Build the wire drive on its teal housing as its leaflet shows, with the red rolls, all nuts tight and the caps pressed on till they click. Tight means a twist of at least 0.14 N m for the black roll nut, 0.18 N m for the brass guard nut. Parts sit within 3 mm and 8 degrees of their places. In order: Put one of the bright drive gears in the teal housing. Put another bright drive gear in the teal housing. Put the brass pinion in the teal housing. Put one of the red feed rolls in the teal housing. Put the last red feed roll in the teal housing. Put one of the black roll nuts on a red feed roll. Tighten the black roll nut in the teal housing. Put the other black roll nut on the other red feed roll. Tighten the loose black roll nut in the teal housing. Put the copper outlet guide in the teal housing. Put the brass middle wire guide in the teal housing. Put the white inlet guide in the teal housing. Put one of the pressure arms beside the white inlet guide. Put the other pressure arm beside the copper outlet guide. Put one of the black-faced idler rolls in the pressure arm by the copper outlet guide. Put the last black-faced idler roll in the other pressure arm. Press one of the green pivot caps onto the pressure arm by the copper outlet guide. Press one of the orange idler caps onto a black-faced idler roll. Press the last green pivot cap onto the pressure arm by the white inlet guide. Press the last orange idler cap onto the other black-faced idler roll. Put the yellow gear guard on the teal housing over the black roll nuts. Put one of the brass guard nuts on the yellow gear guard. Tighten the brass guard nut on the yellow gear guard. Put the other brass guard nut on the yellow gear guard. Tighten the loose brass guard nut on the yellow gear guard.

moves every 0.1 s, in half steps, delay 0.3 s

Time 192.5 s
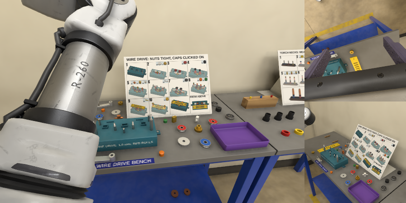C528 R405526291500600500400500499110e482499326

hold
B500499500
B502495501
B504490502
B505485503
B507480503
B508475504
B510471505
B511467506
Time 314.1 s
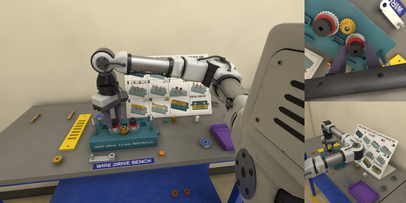C528 R467585364500600500445500416034e555540371

hold
hold
hold
R501500502500524500500
R501500502500550500500e500502500
R501500502500578500500
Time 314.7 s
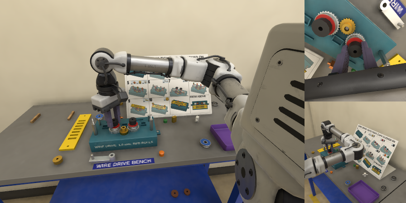C528 R467585364500600500445500416026e555540371

R501500502500600500500
R501500502501612502500
R501500502501614502500
R500500500501614502500
R500500500501614502500e504494499
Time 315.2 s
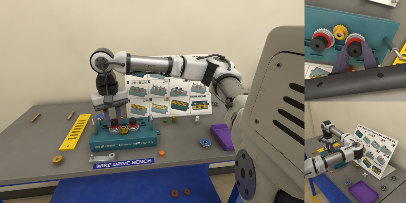C528 R467585364501600500404501471026e555538371

R500500500501614502500
R501500502501614502500
R499500503501614502500
R499500503503614501500
R499500503503614501500
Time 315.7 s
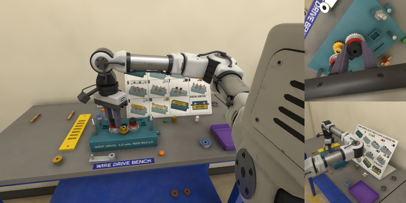C528 R467585364501600499425501566026e556536370

R499500503504614502500
R499500503503614501500
R499500503503612501500e501484497
R499500503503614501500
R499500503503614501500
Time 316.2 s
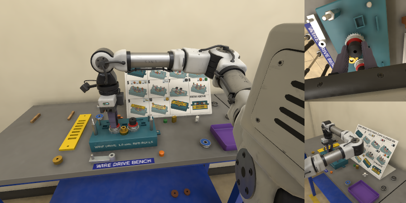C528 R467585364500600499515501599026e556531370

R499500503504614499500
R499498503504614499500
R501498504502614499500
R501498504502612499500e498476494
R501498504502612499500
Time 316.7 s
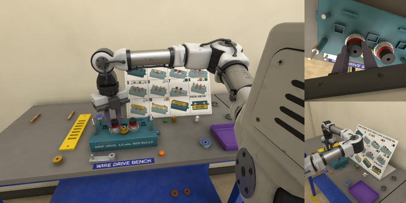C528 R467585364500600499592501540026e557526369

R501498504502614499500
R501498504502614499500
R501498504502610499500
R501498504502592499500e496478493
R501498504502568499515
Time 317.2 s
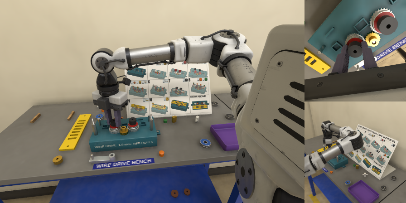C528 R467586364499600499583500444026e557519367

R502498503502538499508
hold
hold
R500500500500494500500
R500500500500476500500
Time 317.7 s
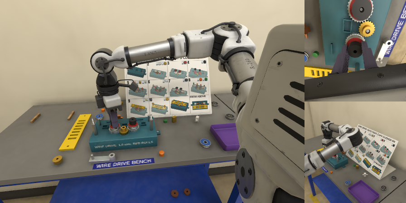C528 R467585364499600500544500410037e556515366

R500500500499454498500
R500500500499424498500
R499500498500400500500
R500500500500388500500
R500500500500386500500
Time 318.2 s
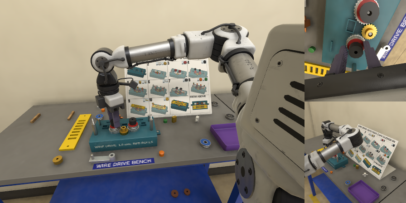C528 R467585364500600500570500429034e556518366

R498500501502386499500
R500502500502388499500
R500500500499388498500e500528507
R500500500499386498500
R500500500500386500500
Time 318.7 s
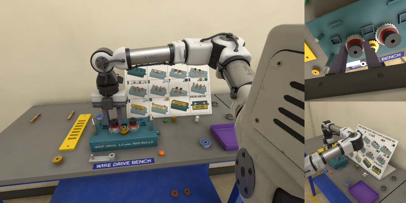C528 R467585364500600500598500520034e557524368

R500500500500386500500
R500500500500388500500
R500500500499388498500
R500500500499386498500
R500500500500386500500
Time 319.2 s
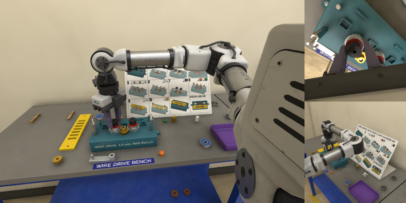C528 R467585364500600500535500594034e556530369

R500500500500386500500e498526504
R500500500500388500500
R499502498499388498500
R500500500500386500500
R500500500500386500500
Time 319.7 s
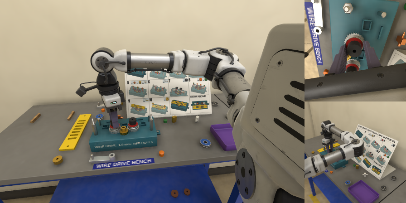C528 R467585364500600500440500580034e556535370

R500500500500386500500
R500500500501386497500
R500500500501386497500
R500500500499388498500
R500500500500390500500
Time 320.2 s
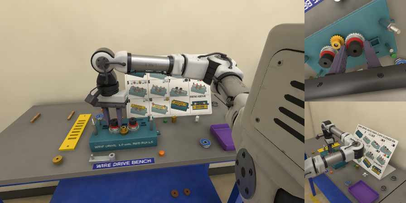C528 R467585364500600500400500492034e556538371

R500500500500408500500
R500500500500434500500
R500500500499464498500
hold
R500500500500498500500
